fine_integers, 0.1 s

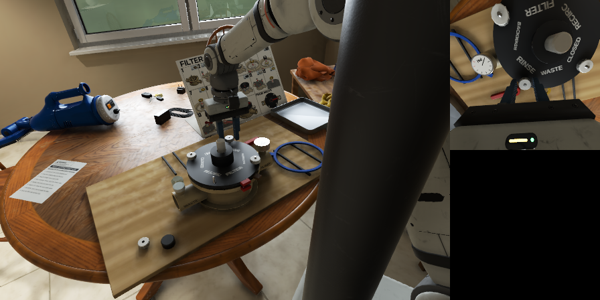R 295 526 129, -1 1 -100, -81 59 1, 34. Base. Camera -214 145 529, 64 51 -57, 56 -82 -10
29506,52562,12928,14175,-27985,-132,3353,0,0,0

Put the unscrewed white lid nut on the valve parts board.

29506,52565,13005,8183,-30302,-143,3353,-1,0,1
